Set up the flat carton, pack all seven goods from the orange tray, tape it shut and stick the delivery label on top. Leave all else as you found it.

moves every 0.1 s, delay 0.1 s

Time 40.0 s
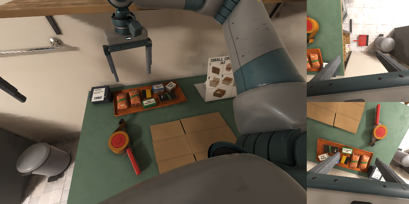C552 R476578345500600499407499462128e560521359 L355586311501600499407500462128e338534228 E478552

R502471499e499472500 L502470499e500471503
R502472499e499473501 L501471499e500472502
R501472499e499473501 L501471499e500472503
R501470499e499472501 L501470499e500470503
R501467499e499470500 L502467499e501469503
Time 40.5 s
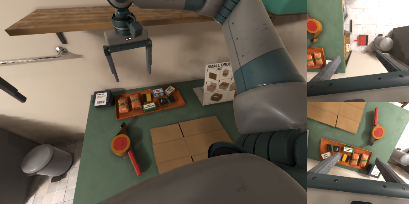C552 R477578345500600499407500462128e560521359 L355587311501600499407500462128e337534228 E478552

R502470499e499473500 L502469499e501471503
R502472499e499475500 L502471499e501474503
R502475499e499477501 L502474499e500476503
R502473500e499475501 L501473500e500474503
R501471500e499473501 L501471500e500471503
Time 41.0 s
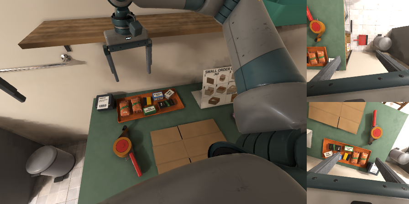C552 R477578345500600499407500462128e560521359 L355586310500600499407500462128e338534228 E478552

R502469499e499471501 L501469499e501470503
R502469499e499471500 L502468499e501470503
R502472499e499474500 L502471499e501472503
R502475499e499477501 L502474499e501475503
R501474499e499476501 L502474499e500475503
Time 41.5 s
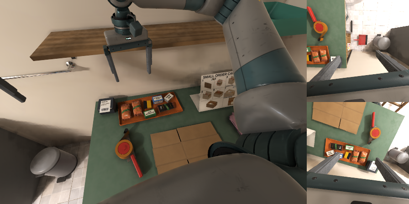C552 R477578345500600499407500462128e560520359 L355586310500600500407500462128e338534228 E478552

R501473499e499475501 L502473499e500474503
R501474499e499475501 L502473499e500473503
R502478499e499477501 L502477499e500475503
R502483499e499483501 L502482499e500480503
R502489499e499490501
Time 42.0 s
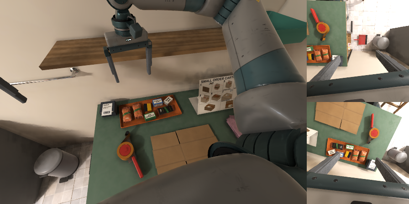C552 R477579345500600499407500462128e560520359 L355587310500600499407500462128e338533228 E478552

L501494500
hold
hold
hold
hold
R510516502501507501460 L512513501500492500460
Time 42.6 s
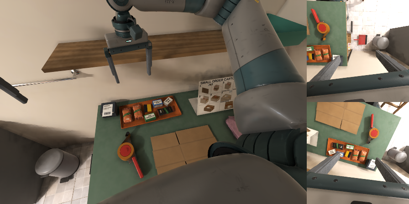C552 R477580345500600499407500462128e560521359 L355588310501600499407500462128e338533228 E478552

R519534504502513503460 L521529503500484500460
R527550506502519503460 L529543505500477500460
R532554506502520504472 L534547506500475500470
R534554505501521504500e538532500 L536548507501474500500
R535554503501522504500e539530497 L536549506501474500500
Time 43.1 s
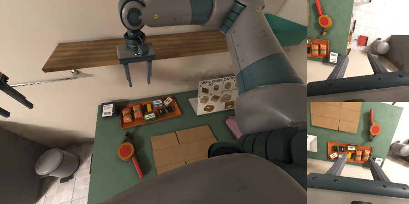C552 R483592347497600502402498478060e569528360 L362599312500600499417500444059e338537231 E478552

R535553502501522503500 L537549505501474500500
R536553503501522503500 L538548506500474500500e505517526
R536552505500521503500 L538547507500474500500e506517528
R537552507500521502500 L539548507500474499500e508516530
R537552508500520502500 L539549507501474499500e509520530
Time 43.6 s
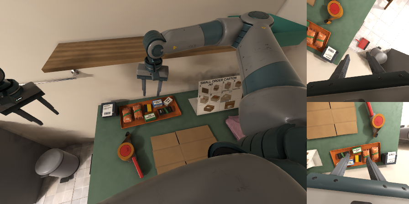C552 R496614349494600504401493508060e584541359 L376619315500600500442499418059e339544239 E478552

R537552509499520502500 L538549507501474499500
R537550510499520501500 L537548507501474500500
R536551511499520501500 L536548506500473500500
R535551513499520500500 L536548506500473500500
R535552514499520500500 L534548506501474500500
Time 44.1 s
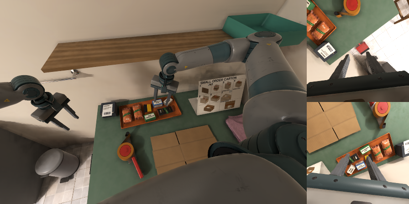C552 R510635353493600505407492536060e599553353 L390639318500600500475500403059e342552251 E478552

R533552516498519500500e519523487 L532549506501474500500
R532553516498519499500e515521489 L529550505501474499500
R529554517498519499500 L526550504500474499500
R527555516498520498500 L524551503500474499500
R524556515498520498500 L520551503501474500500
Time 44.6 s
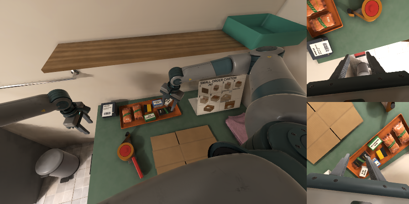C552 R522655359495600503418494557060e607563348 L401657321500600500508500400059e348565261 E478552

R522557514498521497500 L517552503501474500500
R517558511498521497500 L513553502501474500500e517536511
R512555508499521497500 L509551501500475500500
R507540504499515498500 L505537499500482500500
hold
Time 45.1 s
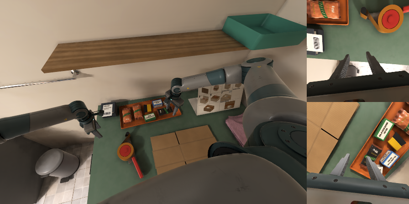C552 R531680365499600500440499580060e605574346 L409681322500600499546499411059e354580266 E478552

L501506499501496500500
R500501498501501500500 L500501498
hold
hold
hold
